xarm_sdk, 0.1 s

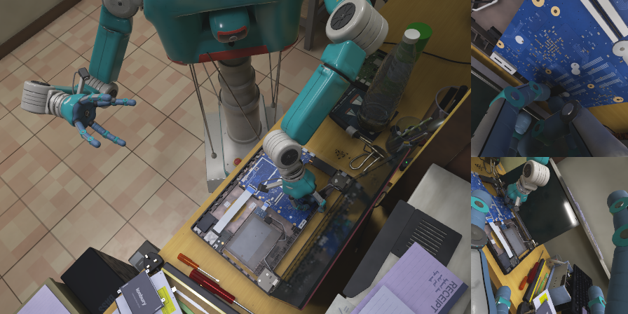R 432 -288 260, 43 90 -7, 88 -41 24, 126, tips 0 -73 123, 72 0 123, 0 72 123, -72 0 123. L 605 150 29, 31 30 -90, -64 -64 -43, 0, tips 0 -23 85, 8 0 123, 0 -36 123, -8 0 123. Camera 891 16 870, -47 -5 -88, 9 99 -10
right.set_servo_cartesian([432.5, -288.0, 260.3, 106.4, -75.6, 138.4])
right.set_gripper_position(850)
right.move_thumb(0.0, -72.5, 123.2)
right.move_index(72.4, 0.0, 123.3)
right.move_middle(0.0, 72.4, 123.3)
right.move_ring(-72.4, 0.0, 123.3)
left.set_servo_cartesian([604.8, 149.7, 29.0, -154.4, -0.3, -45.3])
left.set_gripper_position(0)
left.move_thumb(0.0, -23.2, 84.7)
left.move_index(8.5, 0.0, 123.1)
left.move_middle(0.0, -36.5, 123.1)
left.move_ring(-7.6, 0.0, 123.1)

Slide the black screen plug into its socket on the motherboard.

right.set_servo_cartesian([432.4, -287.9, 260.0, 106.3, -75.6, 138.6])
left.set_servo_cartesian([604.6, 148.6, 28.5, -154.4, -0.3, -45.3])
left.set_gripper_position(3)
left.move_thumb(0.0, -23.1, 84.0)
left.move_index(0.3, 0.0, 118.6)
left.move_middle(0.0, -36.4, 123.1)
left.move_ring(1.3, 0.0, 118.2)
